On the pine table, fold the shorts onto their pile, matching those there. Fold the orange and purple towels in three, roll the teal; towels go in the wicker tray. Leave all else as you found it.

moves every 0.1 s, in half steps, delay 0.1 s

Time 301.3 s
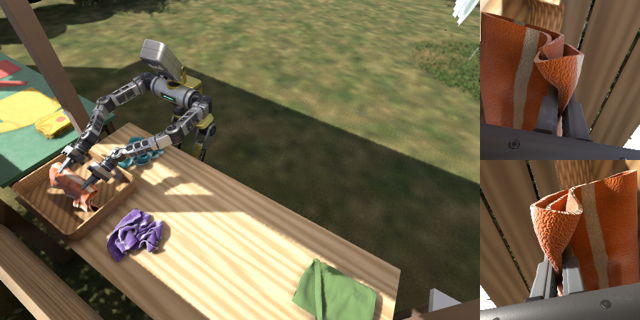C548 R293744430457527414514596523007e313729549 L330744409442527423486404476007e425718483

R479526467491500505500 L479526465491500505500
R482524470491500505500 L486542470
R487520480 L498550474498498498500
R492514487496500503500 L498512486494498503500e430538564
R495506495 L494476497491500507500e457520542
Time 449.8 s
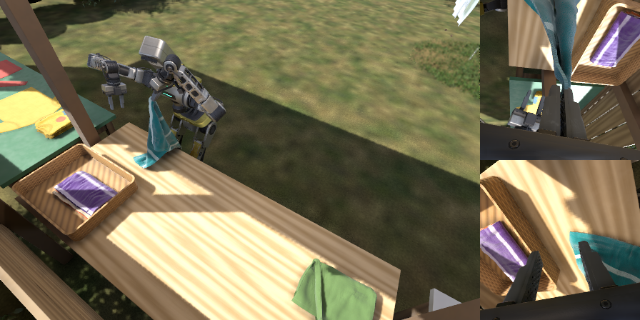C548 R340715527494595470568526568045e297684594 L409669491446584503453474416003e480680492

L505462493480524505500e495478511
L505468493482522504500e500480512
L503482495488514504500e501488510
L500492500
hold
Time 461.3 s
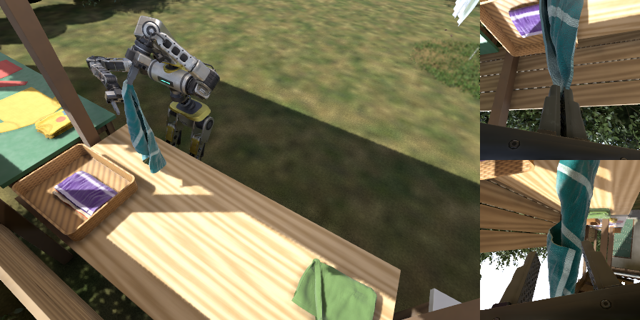C548 R361705506551535421576526560051e288695605 L397636467454577455558487420003e472645499

R507506481496508474500 L494500489503482506500
R509506481496508474500 L492500489503482506500
R507504481496508474500 L492500489505482503500
R506504483497508476500 L494500489505484503500
R504504487498506482500 L497500492503488504500
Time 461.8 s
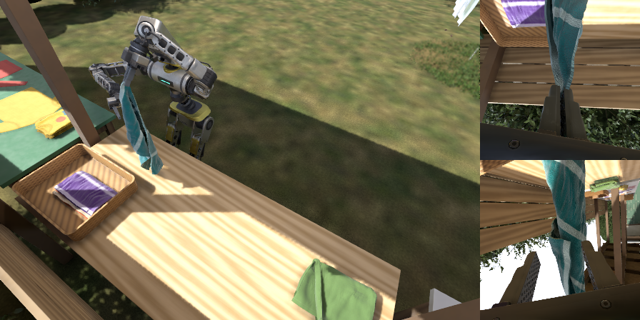C548 R363707501552519417584508554051e289706602 L395636464459576450571492430003e469643499

R503504492498504488500 L499500494500492502500
R501502494499502494500 L500500498500494502500
R500500498
L500498500500500500500
hold
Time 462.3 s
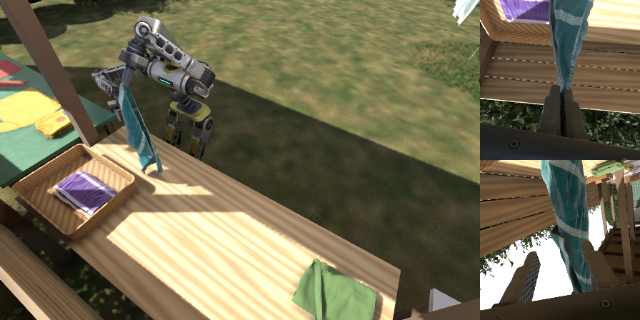C548 R364707498550513415586500551051e291713600 L394636463462576448576494435003e468643499

hold
hold
hold
hold
hold
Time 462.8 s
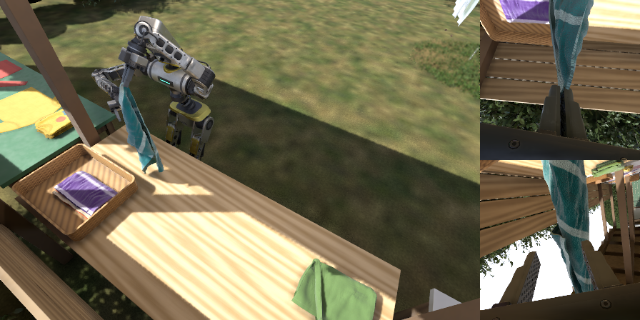C548 R364707499551513415586500551051e291713600 L394636462462576448576494435003e468643500

hold
hold
hold
hold
hold
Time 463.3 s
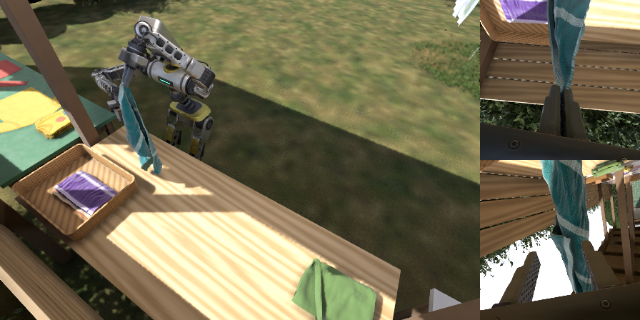C548 R364707499551513415586500551051e291713600 L394636462462576448576494435003e468643500

hold
hold
hold
hold
L500502500
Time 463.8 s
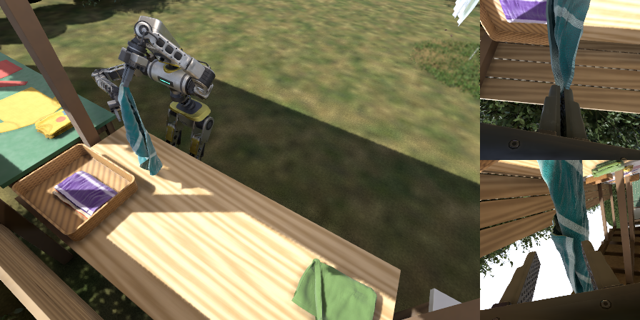C548 R364707499551513415586500551051e291713600 L394636462462576448576494435003e468643500

R500504500500502500500 L500508500
R500510502500504498500 L498518498
R499518504498506498500 L497530496e515510494
R495522505498508498500 L495540497
R495526507498508498500 L496544499
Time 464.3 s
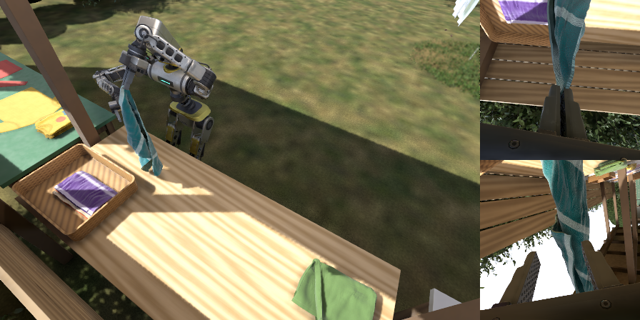C548 R363710499548512413588500548051e293718602 L394641462462576448576494435003e471645498

R495528507498510498500 L495548497
R495532507498510498500 L493548495
R495532507496510501500 L491548495
R493534509498512500500 L488546500
R493536509498514498500 L484548504
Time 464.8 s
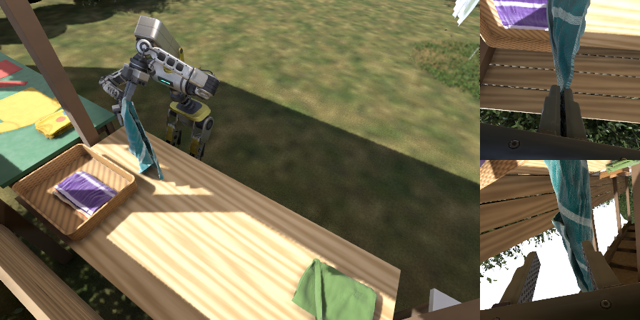C548 R362717501541510409591500541051e296727606 L392652461462576448576494435003e473650495

R493538509498514498500 L481546507e503510494
R495540509498514498500 L477546509e497506494
R495538511498514498500 L471542512e491504495
R495536511498514500500 L470538514
R495534509498514500500e534538526 L470532514
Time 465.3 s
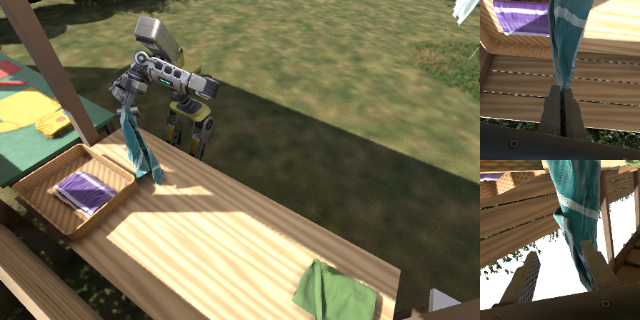C548 R360728504528507404596500528051e306743615 L386665463461576448576494435003e472653492

R495530509498514500500e534534526 L470528514
R495528509498514498500e536532523 L466524515
R497526508498512498500e536530523 L462522517
R497524506498512500500e537528521 L460520520
R497522506500512500500e537526521 L459518522
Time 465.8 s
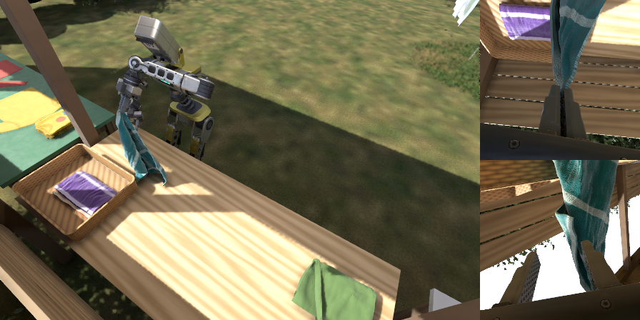C548 R359736506516505401599500516051e316751621 L377673468462576448576494435003e465652491

R495520507500512500500 L459514524
R495518507500510500500 L461512522
R499512504500508500500 L468506517
R500508502498506500500 L477504511
R500504502 L489500506
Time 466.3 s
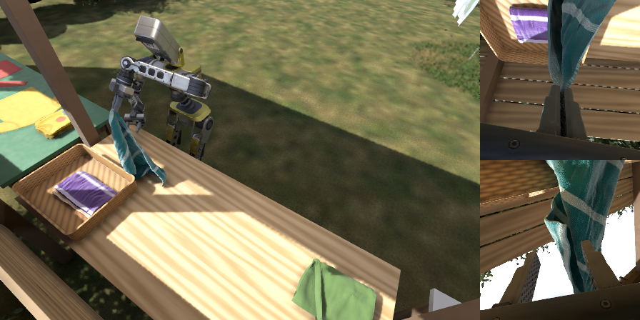C548 R358740507507505400600500507051e324756625 L367676473462576448576494435003e457651492

L496500503
hold
hold
hold
hold
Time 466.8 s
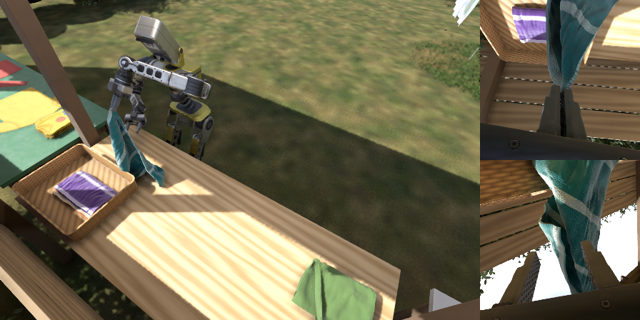C548 R358741508506504400600500506051e324756625 L366676473462576448576494435003e456651492

hold
hold
hold
hold
hold
